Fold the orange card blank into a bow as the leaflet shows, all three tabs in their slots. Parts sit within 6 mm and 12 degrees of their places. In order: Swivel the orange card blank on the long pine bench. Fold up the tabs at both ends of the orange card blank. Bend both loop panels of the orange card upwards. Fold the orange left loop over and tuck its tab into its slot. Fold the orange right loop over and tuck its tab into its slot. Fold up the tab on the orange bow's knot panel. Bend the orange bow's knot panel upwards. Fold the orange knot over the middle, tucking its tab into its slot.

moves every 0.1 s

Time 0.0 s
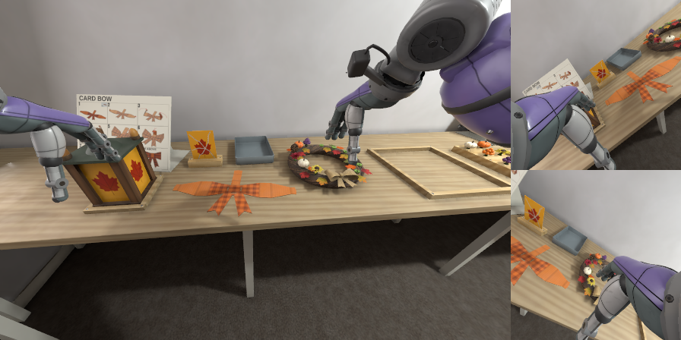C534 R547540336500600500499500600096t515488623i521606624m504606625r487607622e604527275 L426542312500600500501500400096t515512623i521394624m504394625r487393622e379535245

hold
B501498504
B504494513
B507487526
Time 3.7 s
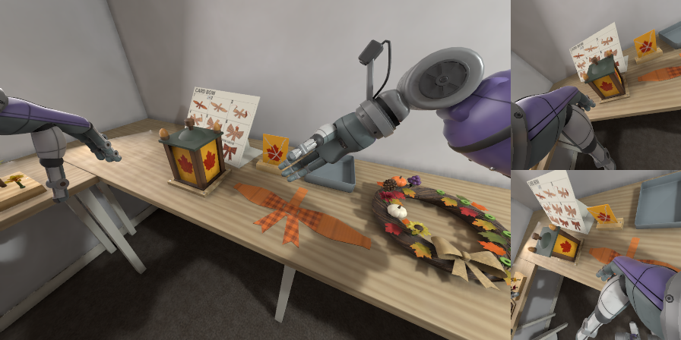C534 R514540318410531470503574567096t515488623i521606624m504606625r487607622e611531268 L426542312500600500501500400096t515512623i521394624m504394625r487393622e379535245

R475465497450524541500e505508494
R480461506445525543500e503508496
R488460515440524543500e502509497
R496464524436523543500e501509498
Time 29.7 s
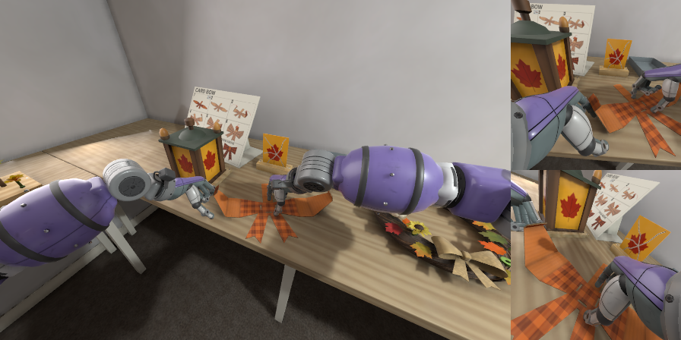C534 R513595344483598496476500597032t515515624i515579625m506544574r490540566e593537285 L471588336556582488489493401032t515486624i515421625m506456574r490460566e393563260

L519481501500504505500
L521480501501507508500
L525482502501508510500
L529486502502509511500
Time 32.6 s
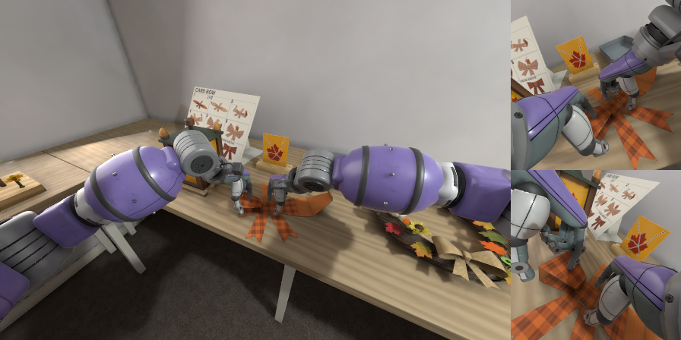C534 R513595344483598496476500597033t515514624i515579625m506544574r490540566e593537285 L493586337518597485467492406033t515486624i515421626m506456574r490460566e414558282

hold
hold
Li499500500
hold
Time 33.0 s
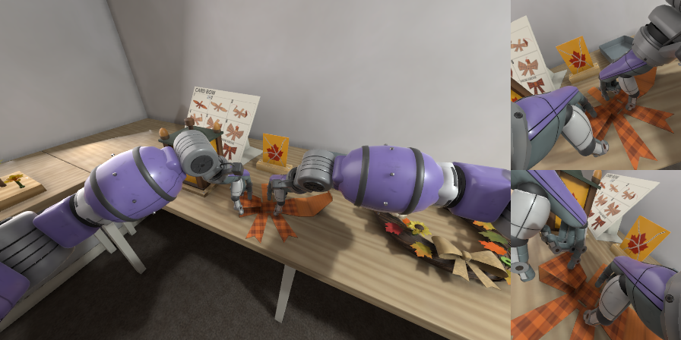C534 R513595344483598496476500597033t515514624i515579625m506544574r490540566e593537285 L493586337518597485467492406033t515486624i515421625m506456574r490460566e414558282

Rt501498501
L500501500
L500502500
hold
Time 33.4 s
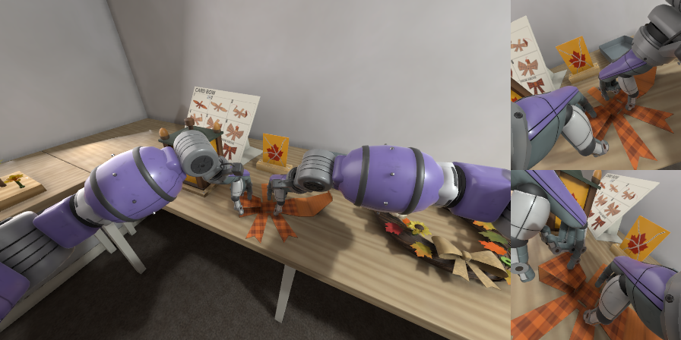C534 R513595345483598496476500597032t515514625i515579625m506544574r490540566e593537285 L493586337518597485467492406033t515486624i514421625m506456574r490460566e414558282

L499502500i501500501
Rt500498500
L500498500
L500495500
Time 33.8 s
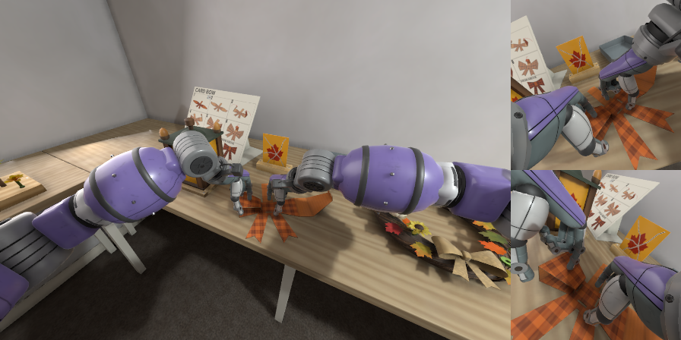C534 R513595345483598496476500597032t515514625i515579625m506544574r490540566e593537285 L492586337518597485467492406033t515486624i515421626m506456574r490460566e414558282

L501494501
hold
Li500500499
hold
hold
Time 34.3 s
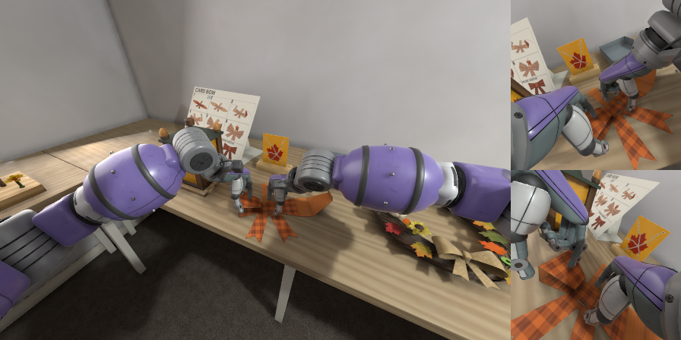C534 R513595344483598496476500597032t515514624i515579625m506544574r490540566e593537285 L493585337518597485467491406032t515486624i515421625m506456574r490460566e414557283

R502490499499501500500 L502497501501499500500
R505475499499501501500e505485497 L505494503
R516463498499502502500t500499500e513479491 L509492504502498500500
R528464495498502502500t500501500 L511494506502497501500
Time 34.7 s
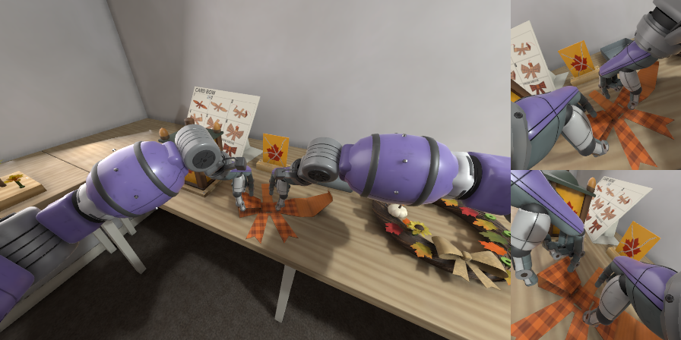C534 R516587344482598495478501597034t515513625i515579625m506544574r490540566e595532283 L494583338519597486468493405033t515486624i515421625m506456574r490460566e416556284

R540470493498502502500 L514497506502497501500e512495508
R545478493498502502500 L514499507502497501500
R549486494498502502500 L514501507502497500500
R550492494497502502500 L514503507502497500500
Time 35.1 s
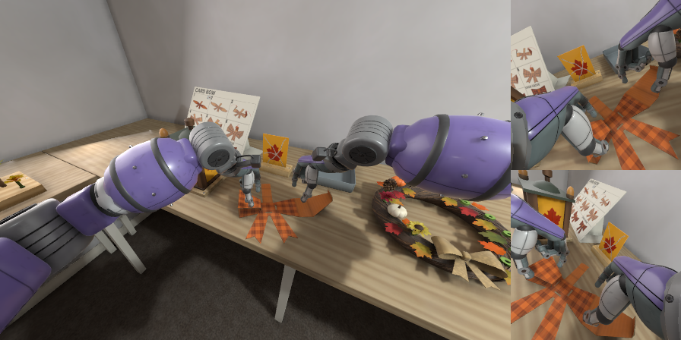C534 R533577341479598493481503598033t515514625i515579625m506544574r490540566e607529272 L500582341518598490472495404033t515486624i515421625m506456574r490460566e421555287

R551496495497502502500 L514505507502497501500
R551498496498502502500 L513507506502497501500
R551502496498502502500e518501472 L510510504502497500500
R550507496498503502500e516501473 L508513503502497500500
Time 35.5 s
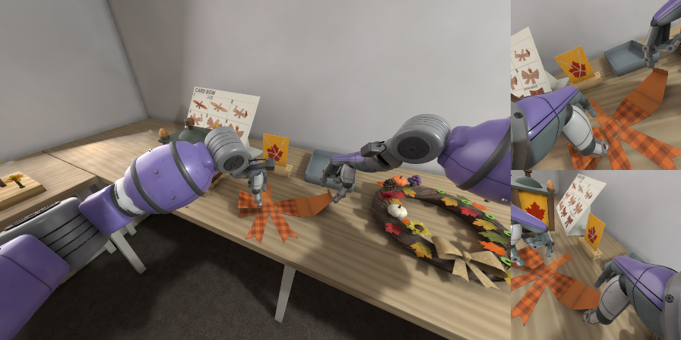C534 R554576339476597491483505598033t515514625i515579625m506544574r490540566e616530260 L505585344518598493476497403033t515486624i515421625m506456574r490460566e426557288

R537518497498502502500 L505514502502497501500
R521528498498502502500 L504513500502498501500
R507531499498501501500 L502511500502498500500
R499526500498501501500 L501509500
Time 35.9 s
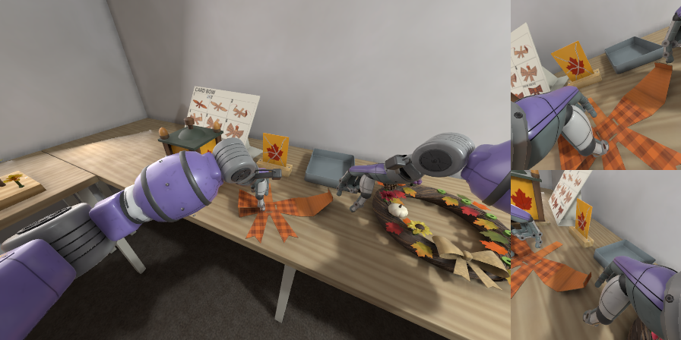C534 R564584338473596489486507599033t515514625i515579625m506544574r490540566e619532255 L507589344517598496480499402033t515486624i515421625m506456574r490460566e427559288

R496515500 L500505500
R498506500500501500500 L500502500500499500500
R499501500
hold
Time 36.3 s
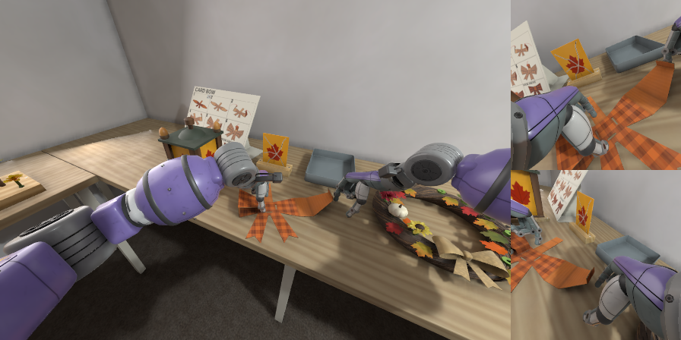C534 R564589338472595489487508599033t515514625i515579625m506544574r490540566e619533255 L507591344517598497481500402033t515486624i515421625m506456574r490460566e428560288

hold
R497501500500500503500 L500506500
R495501500499499506500 L500511499
R493503500499499508500 L500512499
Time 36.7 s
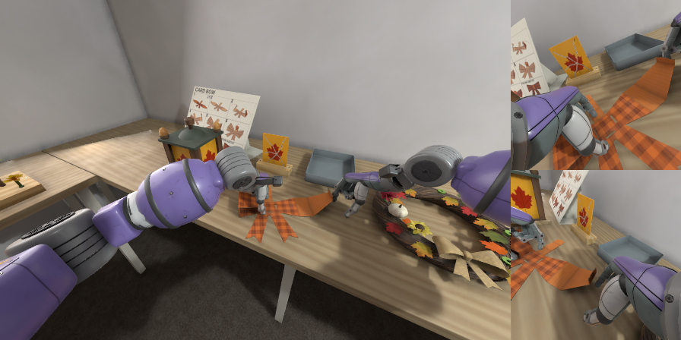C534 R562589338469594488486508599033t515514625i515579625m506544574r490540566e619534255 L507593344517598497481500402033t515486624i515421625m506456574r490460566e428561287

R491504500499500510500 L500509500
R489504500499501512500 Le500499499
R488503500499500513500 L500503500
R487503501499500513500
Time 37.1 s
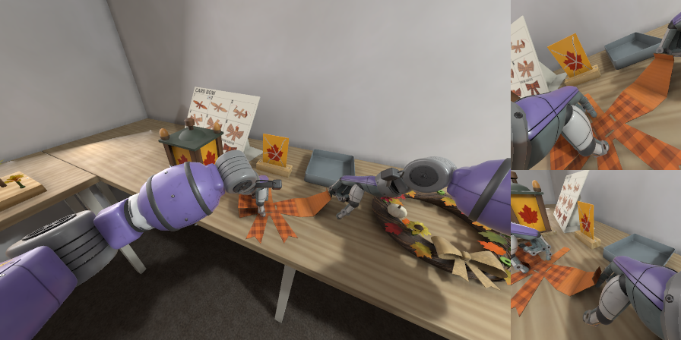C534 R557591338453587486485507599033t515514625i515579625m506544574r490540566e618536256 L507595344517598497481500402033t515487624i515421625m506456574r490460566e428562287

R486503500498500512500 Lt499499501
R484496500499500508500
R481489500
R481483500500498498500 Lt499498500
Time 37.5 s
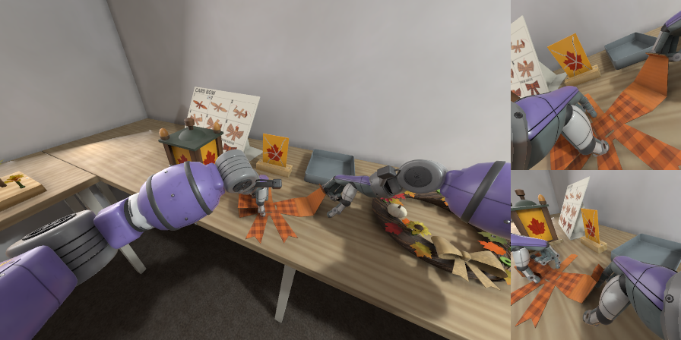C534 R550588338445582485484507598033t515514625i515579625m506544574r490540566e618538257 L507595344517598497481500402033t515486625i515421625m506456574r490460566e428562287

R481481500500496495500
R478480501501493492500 L500504500
R474481501502491490500e489487519
R471486501503491490500e486487522
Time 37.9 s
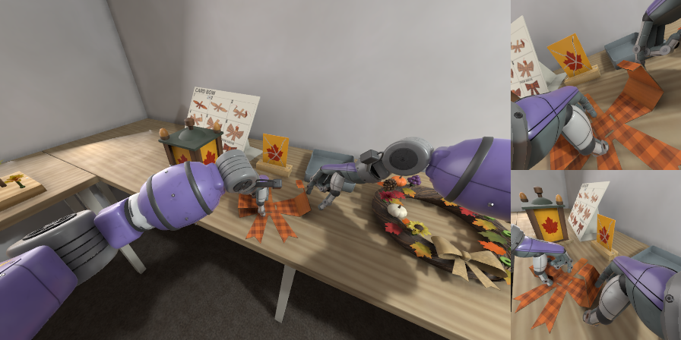C534 R542582338455587482476507597033t515514625i515579625m506544574r490540566e614534263 L507595344517598496481500402033t515486624i515421625m506456574r490460566e428562287

R470492501503491490500
R469498501502491490500
R471503500502492490500
R473508500503493491500
